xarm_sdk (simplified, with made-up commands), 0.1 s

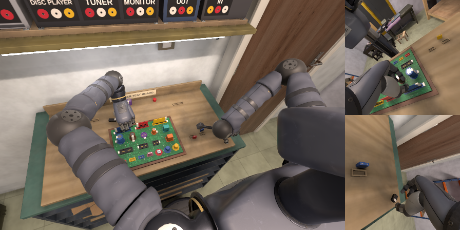R 346 -223 55, -27 -32 -91, 70 -72 4, 18, tips 15 24 124, 15 70 126, 6 44 74, -10 40 66, -21 39 59. L 528 255 86, 2 0 -100, 99 11 2, 3, tips 18 -35 124, 16 -61 125, 6 -43 74, -10 -41 66, -21 -40 59. Camera 78 252 739, 55 -29 -78, -34 -93 11
right.set_servo_cartesian([346.3, -222.8, 55.4, 177.4, 24.6, 43.0])
right.set_gripper_position(160)
right.move_thumb(15.4, 23.6, 124.3)
right.move_index(15.4, 69.6, 125.5)
right.move_middle(6.4, 43.8, 73.9)
right.move_ring(-9.6, 40.0, 65.9)
right.move_little(-21.5, 39.2, 59.5)
left.set_servo_cartesian([528.4, 255.4, 85.7, 178.8, -0.1, 96.2])
left.set_gripper_position(24)
left.move_thumb(17.6, -34.5, 123.9)
left.move_index(15.9, -61.2, 125.2)
left.move_middle(6.5, -43.1, 74.4)
left.move_ring(-9.7, -40.8, 65.5)
left.move_little(-21.2, -39.6, 59.2)

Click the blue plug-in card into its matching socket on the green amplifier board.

right.set_servo_cartesian([348.1, -221.5, 55.1, 177.4, 24.8, 43.0])
right.set_gripper_position(158)
right.move_thumb(15.5, 23.4, 124.3)
right.move_index(15.4, 69.3, 125.6)
right.move_middle(6.3, 43.8, 73.3)
right.move_ring(-9.6, 40.0, 65.5)
right.move_little(-21.6, 39.7, 59.1)
left.set_servo_cartesian([526.4, 256.5, 63.6, 179.9, 0.0, 96.0])
left.set_gripper_position(40)
left.move_thumb(15.1, -32.7, 124.7)
left.move_middle(6.5, -43.2, 74.5)
left.move_ring(-9.7, -40.8, 65.6)
left.move_little(-21.8, -39.3, 59.2)
